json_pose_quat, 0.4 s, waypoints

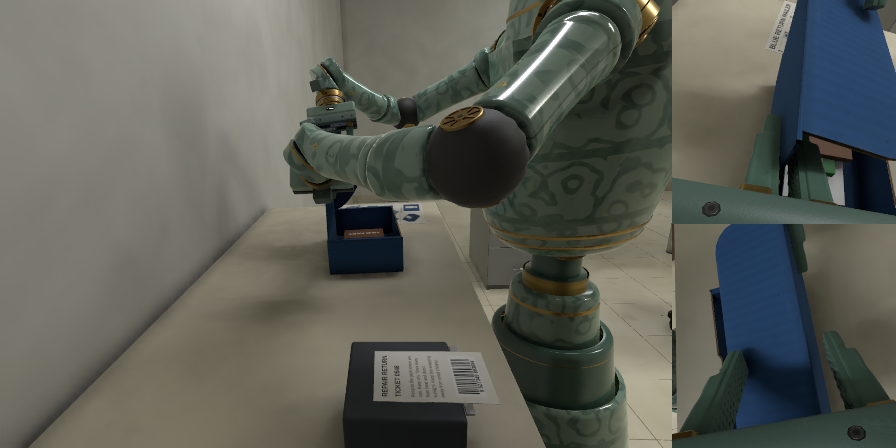R 468 -6 223, -15 56 -82, 98 17 -7, 59. L 466 98 164, 13 -85 -51, -99 -15 -1, 8. Base. Camera 270 866 349, 22 -93 -30, -97 -21 -7
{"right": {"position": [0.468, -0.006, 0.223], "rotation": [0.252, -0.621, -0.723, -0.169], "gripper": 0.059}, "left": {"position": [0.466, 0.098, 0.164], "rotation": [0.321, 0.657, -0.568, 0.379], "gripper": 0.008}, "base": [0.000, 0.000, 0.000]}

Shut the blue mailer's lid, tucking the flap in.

{"right": {"position": [0.469, -0.007, 0.221], "rotation": [0.251, -0.620, -0.723, -0.169], "gripper": 0.041}, "left": {"position": [0.468, 0.098, 0.164], "rotation": [0.321, 0.662, -0.561, 0.380], "gripper": 0.000}}
